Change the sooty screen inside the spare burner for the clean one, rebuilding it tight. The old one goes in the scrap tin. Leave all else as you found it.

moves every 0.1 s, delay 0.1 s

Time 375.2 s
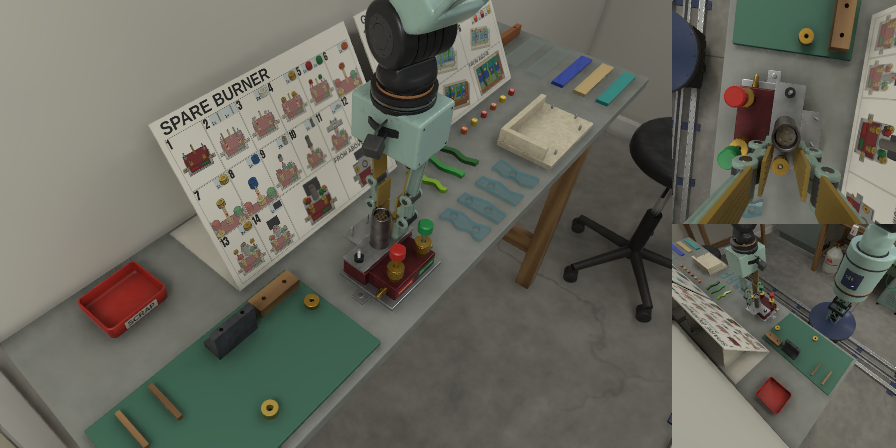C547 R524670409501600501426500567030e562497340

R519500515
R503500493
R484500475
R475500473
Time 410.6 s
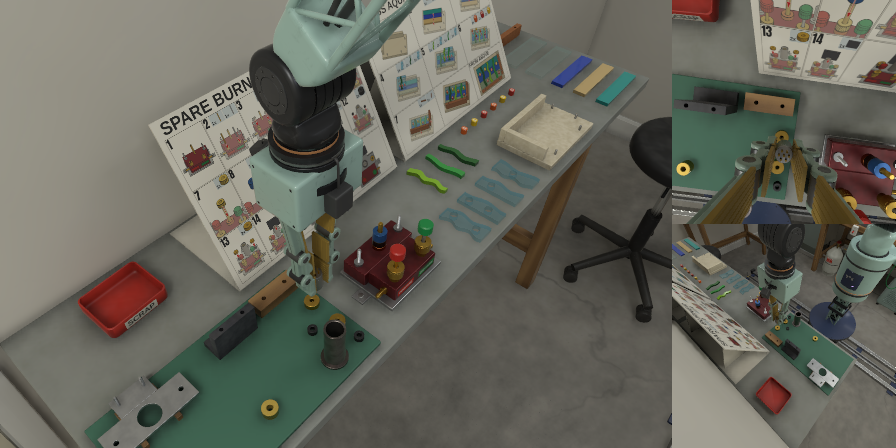C547 R491669376501600500567499574023e543493321

R476522477
R484518485
R492515492
R497510498
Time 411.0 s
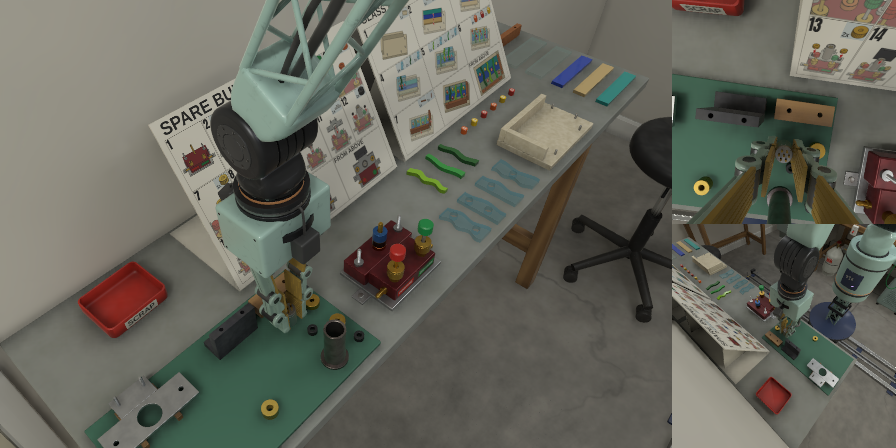C547 R482679367501600501567499574023e533499319

R499507500499500501511
hold
hold
hold
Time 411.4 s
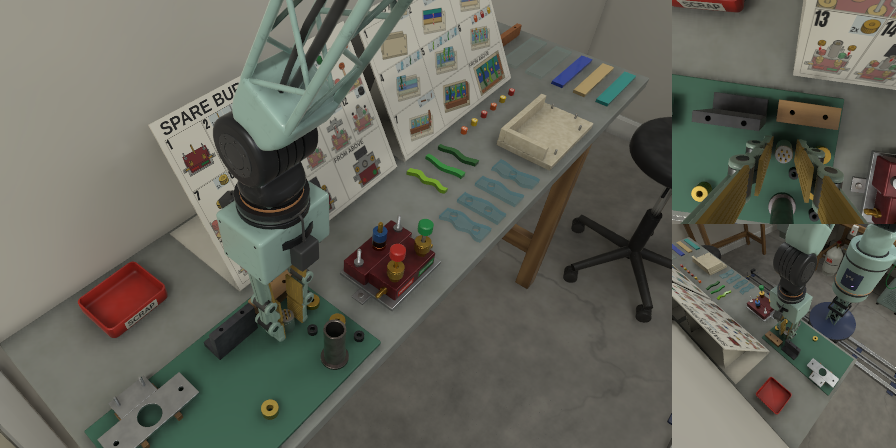C547 R482681367500600500567500574034e532501320

hold
hold
hold
R500488500
R501474501
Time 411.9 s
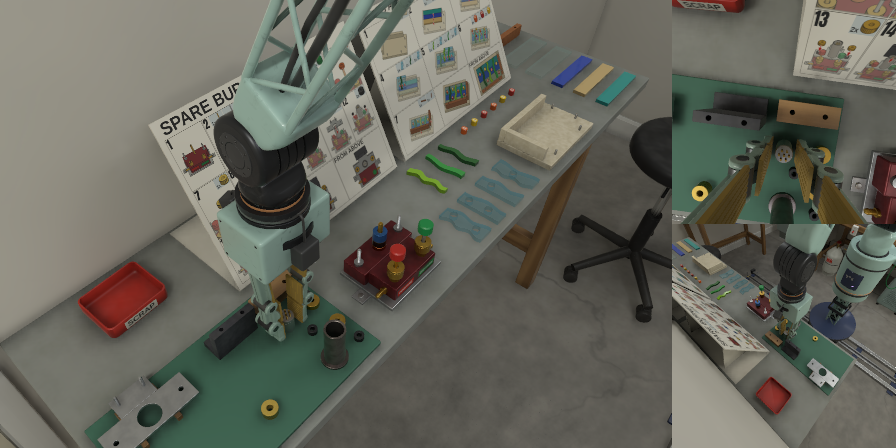C547 R482681367500600500567500574034e532501320

R506459504
R511454511
R520457519
R528465527
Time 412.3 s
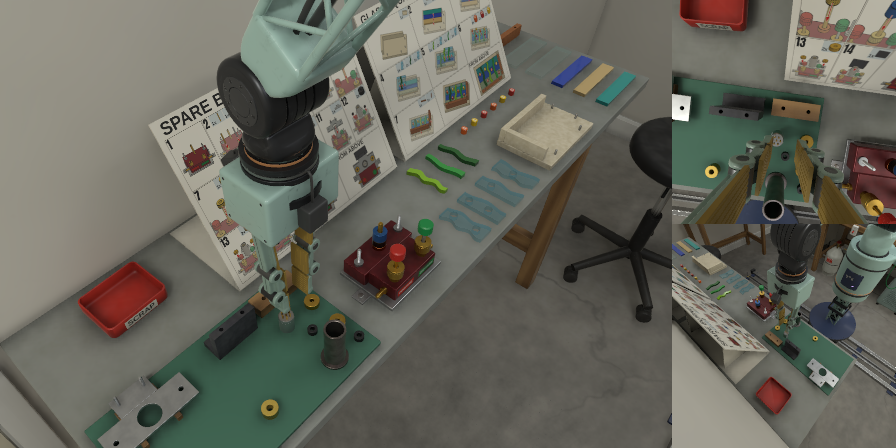C547 R485663370499600500567500574034e540492315

R534474533
R537480535
R539489536
R539497537
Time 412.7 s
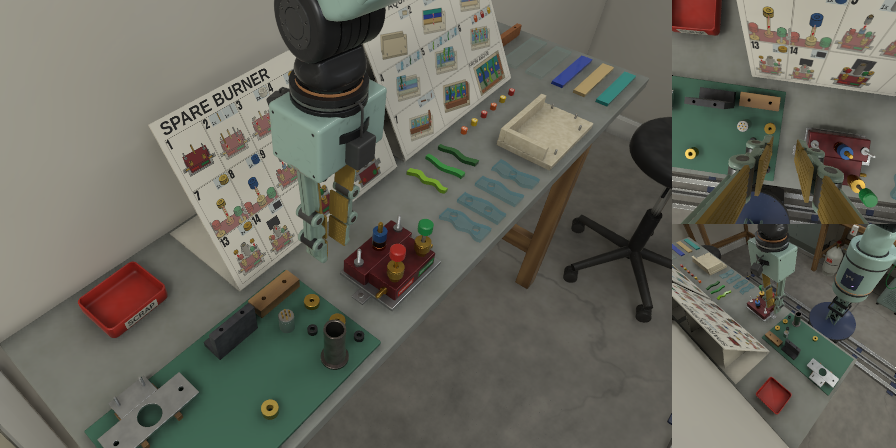C547 R500653384499600499567501575034e552486318

R538506537
R536516534
R527527526
R517533516
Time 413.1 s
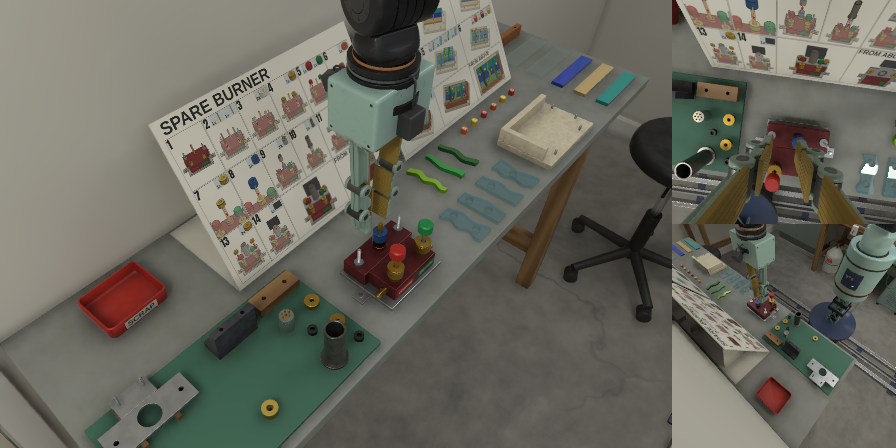C547 R516657399499600498567502574034e561488328

R507530507
R502522502
R500513500
R500508500
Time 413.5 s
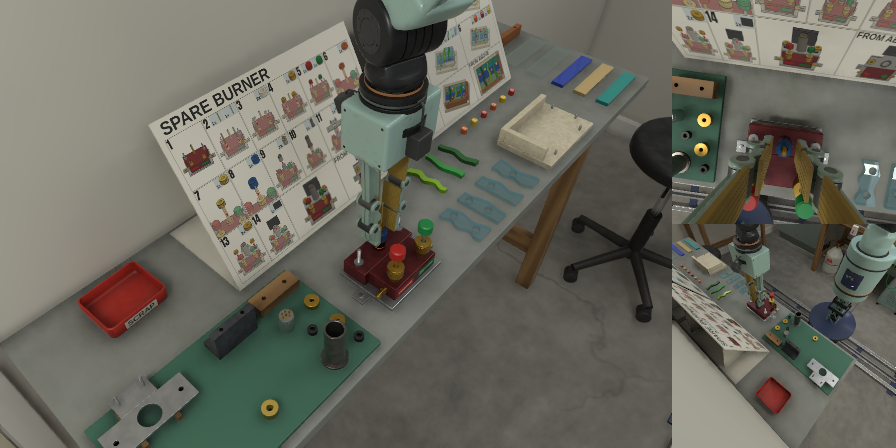C547 R519668402500600499567501574034e560495336

R500504499
R500502499501500500500
hold
R500499500500500500466
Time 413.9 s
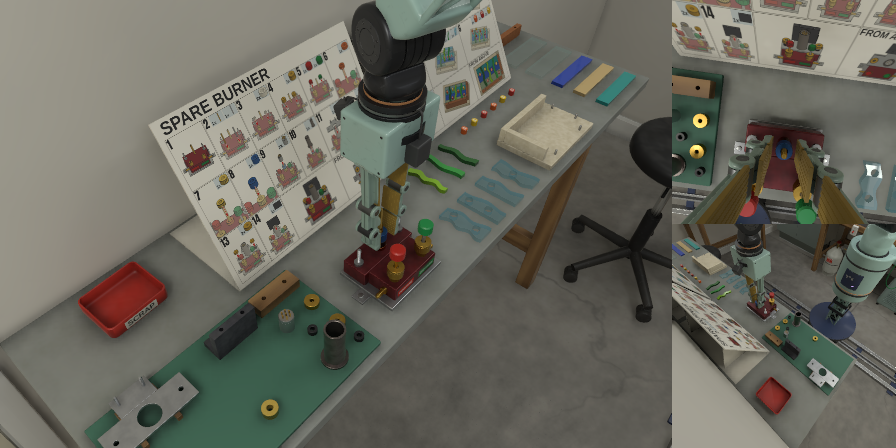C547 R519669402500600500567500574034e559496336

hold
hold
hold
hold
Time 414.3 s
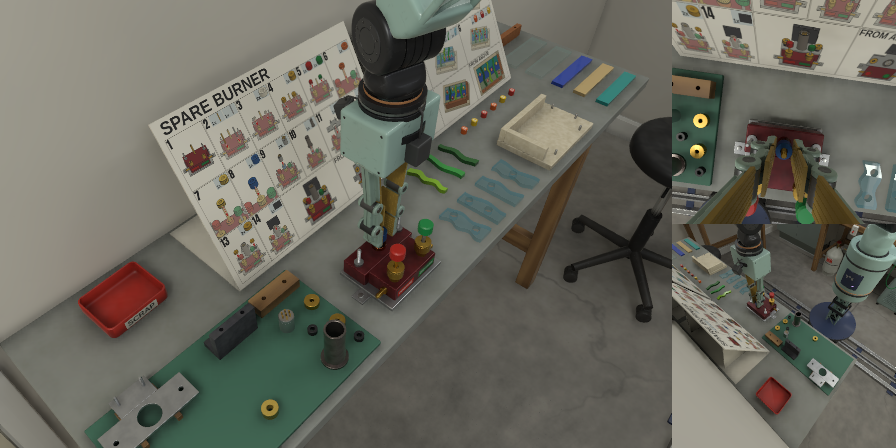C547 R519669402500600500567500574024e559496336

hold
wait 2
R500495500
R500487500
R500476500
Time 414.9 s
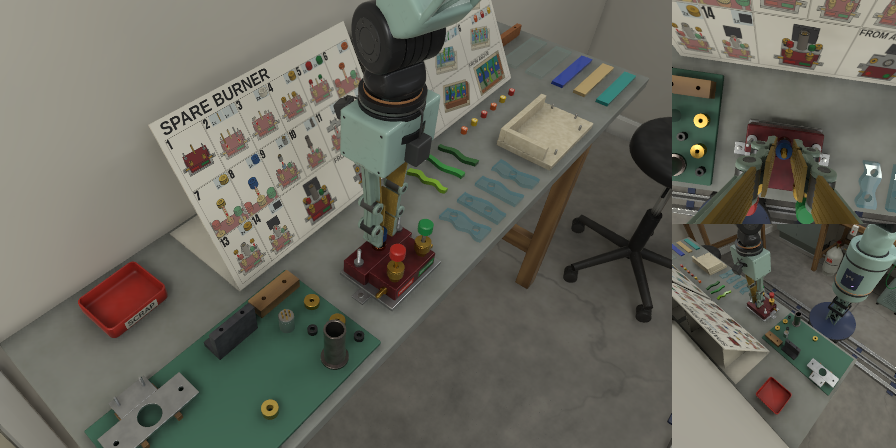C547 R519669402500600500567500574023e559495336

R499469500
R498461497
R495457494
R488463483
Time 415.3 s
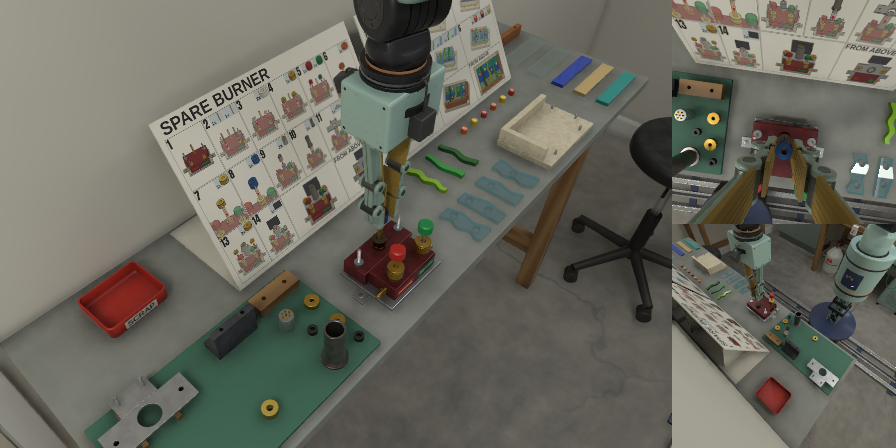C547 R518656402499600500567500574023e563488330

R479476473
R473492467
R472504464
R472514464499500500500
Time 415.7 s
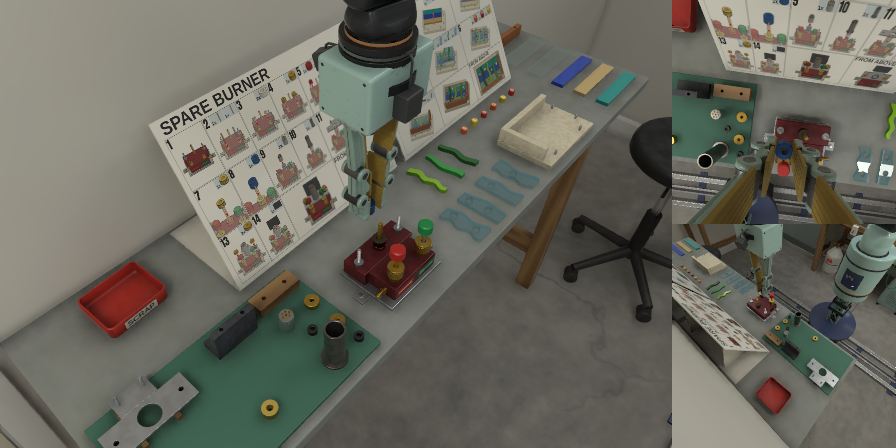C547 R510644391500600501567499574023e561482319

R473517465
R474521466
R476524467
R477527469
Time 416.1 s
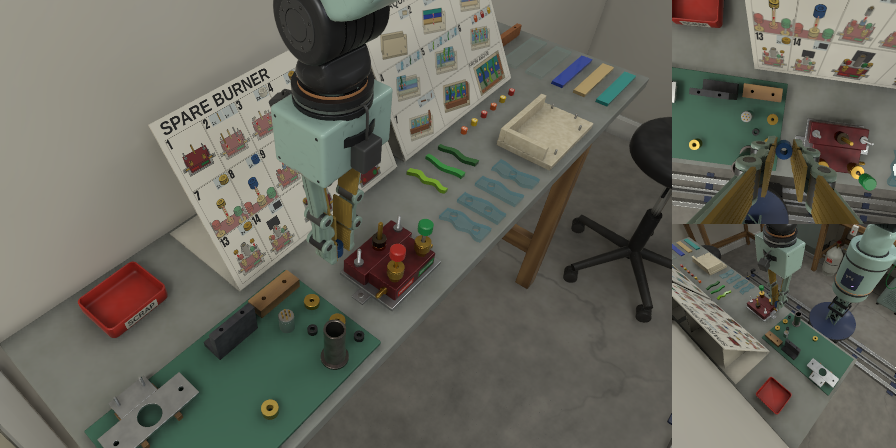C547 R499652376501600501567499574023e552483313

R477529470
R478531472
R480534473
R483535478
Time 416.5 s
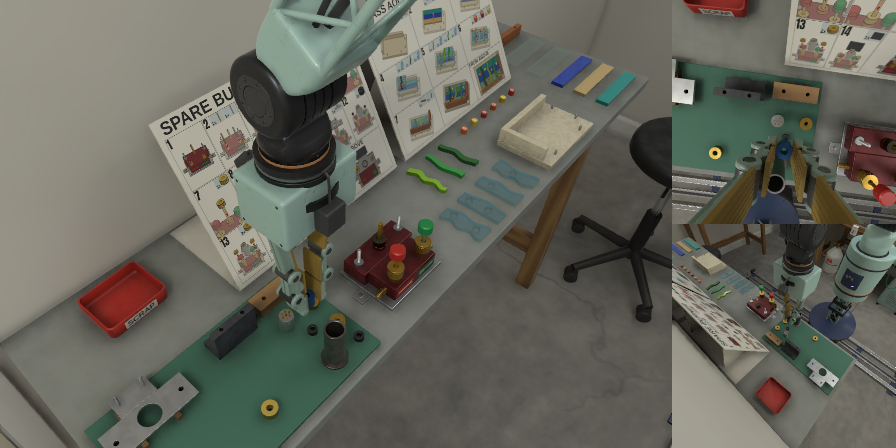C547 R489664363501600500567499574023e542488311

R487534483
R493527491
R498520497
R500512499
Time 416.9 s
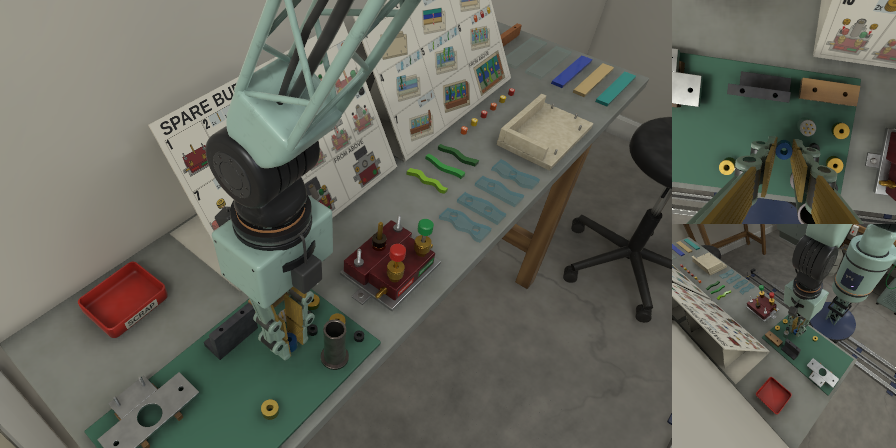C547 R483678355501600500567499574023e532495313

R500508500500500501511
hold
hold
hold
